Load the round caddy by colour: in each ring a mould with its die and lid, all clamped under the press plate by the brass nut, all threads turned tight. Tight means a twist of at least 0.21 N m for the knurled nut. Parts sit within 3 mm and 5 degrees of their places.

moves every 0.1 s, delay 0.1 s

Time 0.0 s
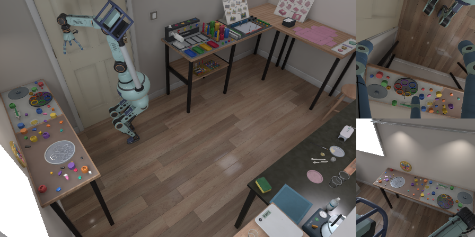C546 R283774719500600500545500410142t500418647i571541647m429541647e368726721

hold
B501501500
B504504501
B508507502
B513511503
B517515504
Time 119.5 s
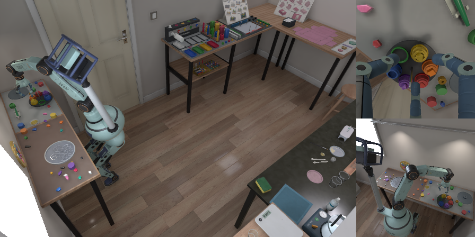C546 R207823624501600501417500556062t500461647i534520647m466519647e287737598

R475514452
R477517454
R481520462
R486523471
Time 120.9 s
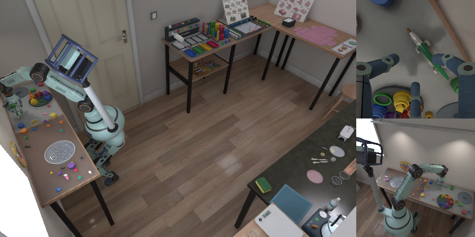C546 R194838598500600500417500556062t500461647i534520647m466519647e274746591

B497489500
B495482500
B493477500
B492473500
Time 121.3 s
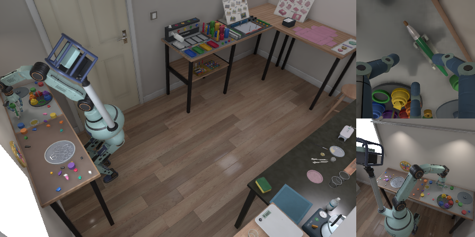C546 R192838602500600500417500556062t500461647i534520647m466519647e273746595

B491469500
B490467499
B490466499
B490465500
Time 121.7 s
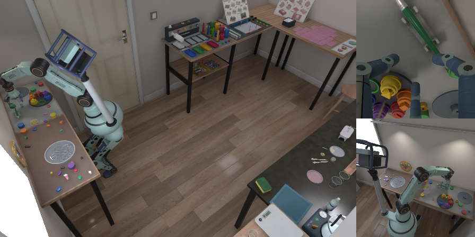C546 R187838615500600500417500556062t500461647i534520647m466519647e268746608

B490465500
B490466500
B491469500
B492473500
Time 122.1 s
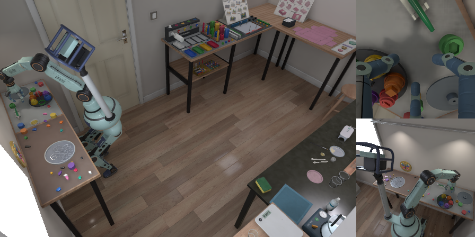C546 R182838630500600500417500556062t500461647i534520647m466519647e263746623

B494478499
B495483499
B497488500
B498494500
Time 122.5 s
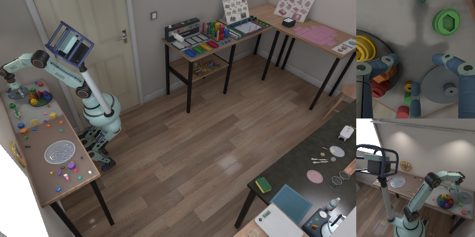C546 R178838640500600500417500556062t500461647i534520647m466519647e259746633

hold
hold
hold
hold
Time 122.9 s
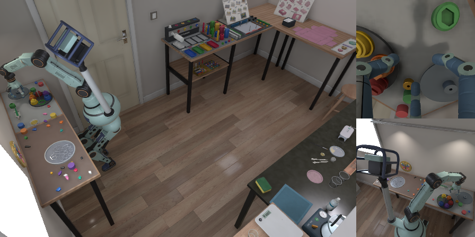C546 R178838641500600500417500556062t500461647i534520647m466519647e258746634

R499500499
R496501494500498500500
R491503487500496500500
R484505479499494502500
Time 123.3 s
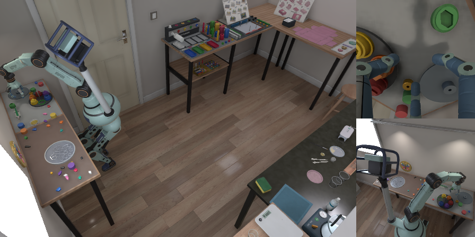C546 R177838640500600500417500555062t500461647i534520647m466519647e258746634

R479506473497493504500
R479506472496493506500
R482506475496493506500
R487504481497494504500
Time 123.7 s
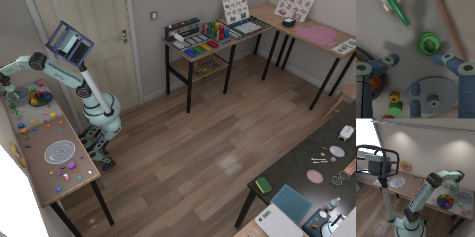C546 R169841630495600497412498547062t500461647i534520647m466519647e254750631

R491503487499496502500
R494502492
R497501496
hold
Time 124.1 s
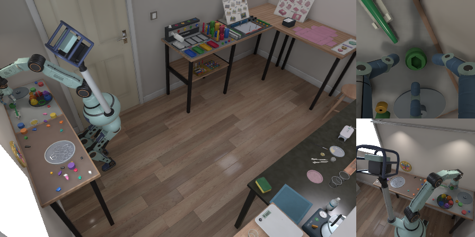C546 R164842623492600494409495541062t500461647i534520647m466519647e251753629

hold
R499506499t500506500i495497500m505498500
R499513499
R499517499t500506500i495497500m505497500
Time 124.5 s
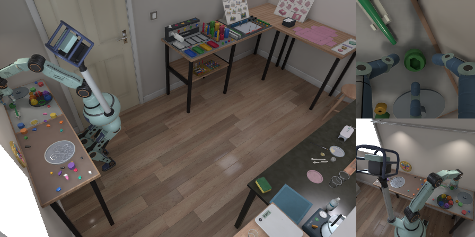C546 R164843623492599494409495541060t500462647i533519647m467519647e251753629

R500516500t500506500i495497500m504497500
R500511500t500506500i495497500m504497500
Rt500506500i495497500m505497500
R500501500t500506500i495497500m505497500
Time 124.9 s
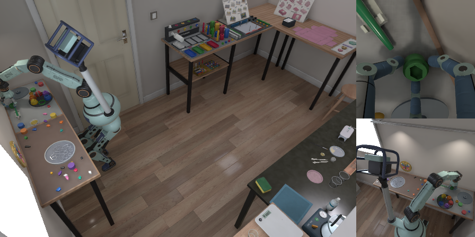C546 R164850623492600494409495541045t500471647i526516647m473516647e249755629

Rt500501500i499499500m505497500
Rt500504498i495497498m504498498
Rt500507497i491495496m507496497
Rt500505498i494496497m504497498
hold
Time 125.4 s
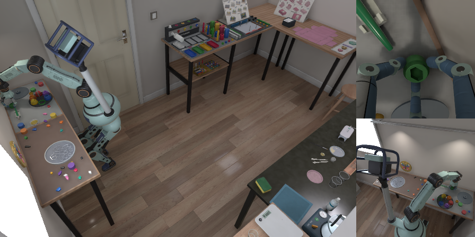C546 R164850623492599494409495541039t500474647i524514647m475514647e249755629

R500498500500499500500
R500492500500498500500
R502483500500497501500
R509474501500492501500
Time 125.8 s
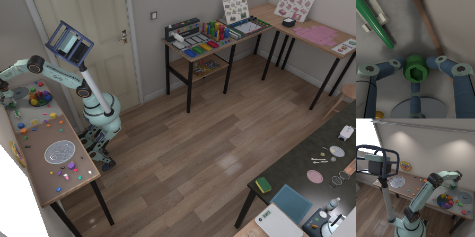C546 R164848623492599494408495540040t500474647i524514646m475514647e249755629

R518469503501488500500
R530472506501485499500
R538478507500483499500m505498498
R543484508500483498500m506497498
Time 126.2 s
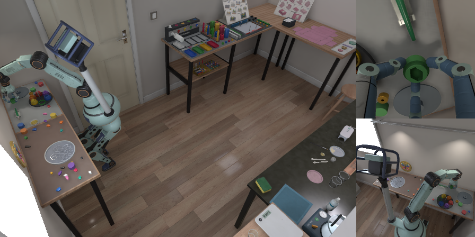C546 R173836624493599493402494521040t500474647i524514646m475514647e258747630

R545488509500483498500t500505498i494496498
R546491509499483498500t500506498i493495498m507496498
R545492508499483498500
R546495509499483498500
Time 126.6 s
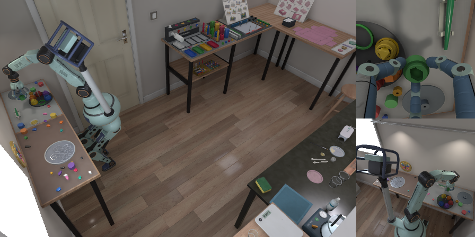C546 R193831628496599491400496496039t500474647i524514646m475514646e274736631

R546499509499482498500
R546505508500482499500
R543512507501483500500
R533519506500486501500
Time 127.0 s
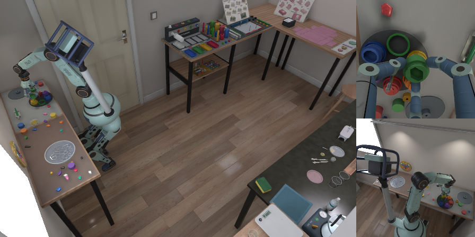C546 R213832631499599489405496470039t500474647i524514647m475514647e288730631

R521523504500488501500
R511521502500491500500
R504516501500493500500
R501510501
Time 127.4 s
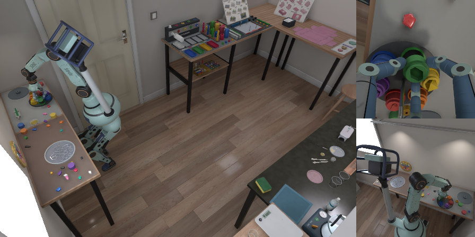C546 R221840633500599489411495455039t500474647i524514647m475514647e293729631

R501505500
R500502500500499500500
hold
hold
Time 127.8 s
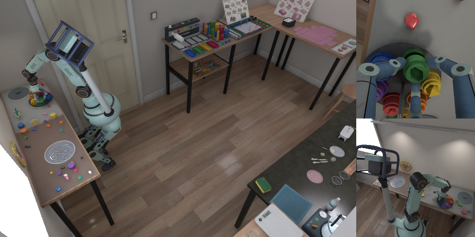C546 R222843633500599489413495452039t500474647i524514647m475514647e291729631

hold
R500502500500501500500
R500504501
R500507501500501500500
R501508501
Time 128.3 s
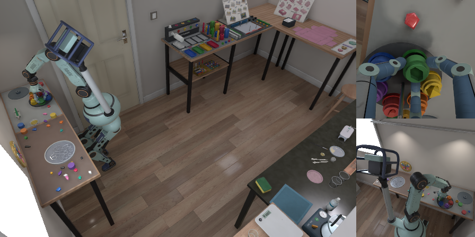C546 R222844633500599489412495453039t500474647i524514647m475514647e290729631

R501507500
R500504500
hold
R500501500
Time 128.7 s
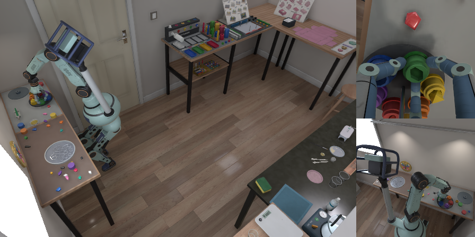C546 R222846633500599489412495453039t500474647i524514647m476514647e289730631

hold
Rt500505499i494497498m505497498
Rt500504499i495497498m504497498
R500502500t500501500i498499500m502499500
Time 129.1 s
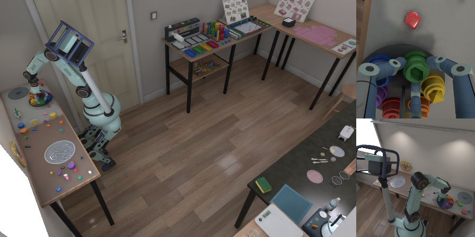C546 R222846633500599489412495453039t500474647i524514647m476514646e289730631

R500503500t500499500i501500500m499500500
R500502500t500497500i503501500m497502501
R500501500t500495499i504502499m495503500
R500499500t500491499i507504499m493504500
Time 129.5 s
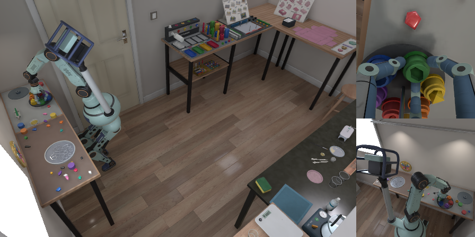C546 R222847633500599489412495453042t500472647i526515647m474515646e289730631

R500496500i504503500m496503500
R500489499t500496500m498501500
R500483496500502500500
R501484483500505500500
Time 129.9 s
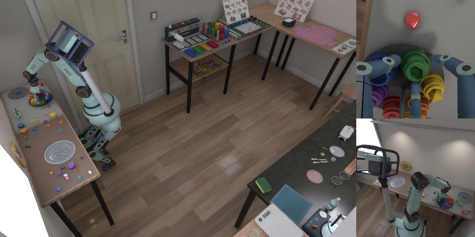C546 R222845633500599489412495453056t500464646i531518646m469518647e290730631

R502487467501508499500t500501500
R503493455502510500500
R503498450502511501500
R504500449502511501500
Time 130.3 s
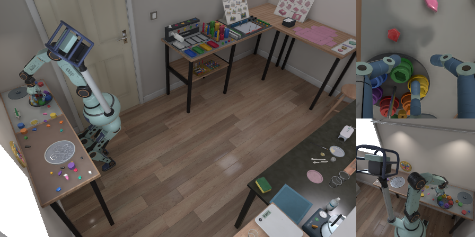C546 R222839621499600491407496463056t500464646i531518647m469518647e295728629

R504500448502512502500
R504501448502512502500
R504501448502512502500
R504501449502512502500
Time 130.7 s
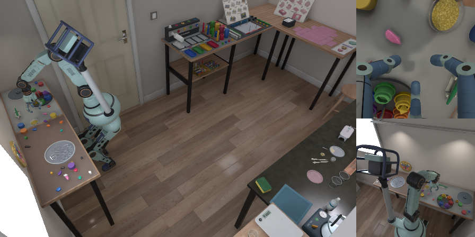C546 R224839599495600496402495479056t500465646i531518647m469518647e294729627

R503500448502512502500
R503500448501511503500
R504501449501511503500
R504500449500512502500
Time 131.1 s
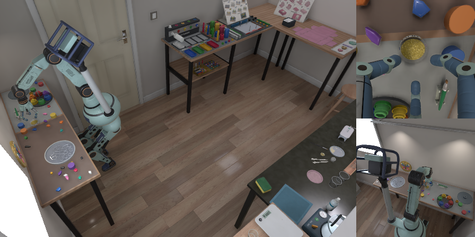C546 R225839576491600501400492496056t500465646i531518647m469518647e289732620

R504500449499512501500
R503501450498511500500
R503502451498511500500
R503506456498510500500
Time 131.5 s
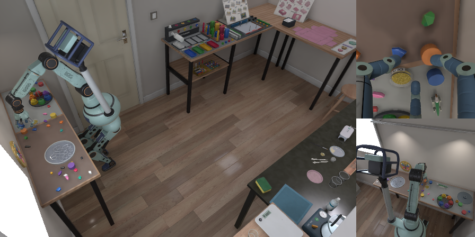C546 R227839554490599503401490514056t500465646i531518647m469518647e284737609

R503509465499508500500
R502512478499506500500
R501512489499504500500
R500509496
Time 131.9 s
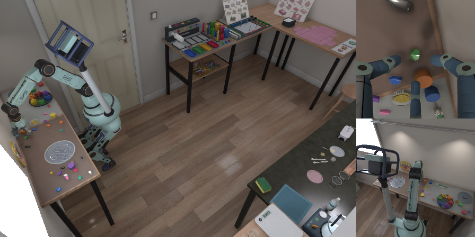C546 R228843539490599504404490526056t500465646i531518647m469518647e280743600

R500504498499501501500
R500502500
hold
hold
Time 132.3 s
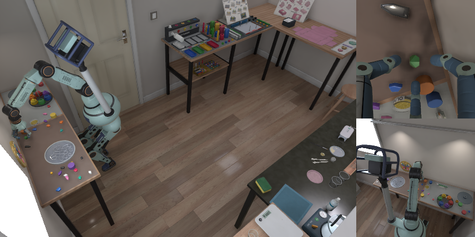C546 R228845538490599503405489529056t500465646i531518647m469518647e280744598

hold
R499502500500499499500t500511500i490494500m510494500
R499504501500498500500
R499508501500499500500t500501500i498498499m502499499
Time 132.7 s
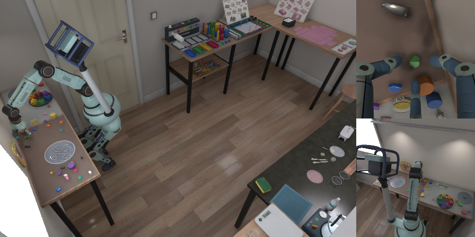C546 R228846538490599503404490528046t500470646i527516647m473516647e279744598

R500511500t500504499i493496498m507496498
R500510500t500502500i498499500m502499500
R501507500t500507499i493496499m507496499
Rt500505499i494497498m506497498
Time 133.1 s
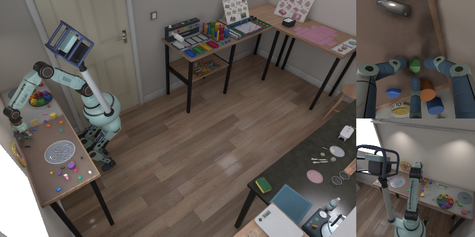C546 R228850538490599503404490527033t500475646i521512646m479512646e278745597

R500501499t500500501i499500500m501500500
Ri503501501m498501501
Rt500498501
Rt500505500i498499501m502499501
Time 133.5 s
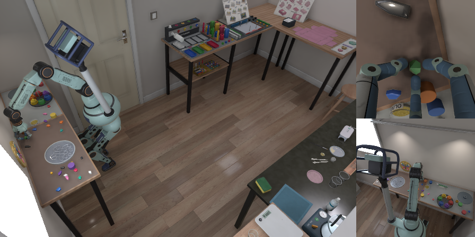C546 R228851538490599503404490527030t500476647i519511646m481511646e278746597

hold
Rt500505500
Rt500505500i496498500m504498500
Rt500505500i496497500m504498500
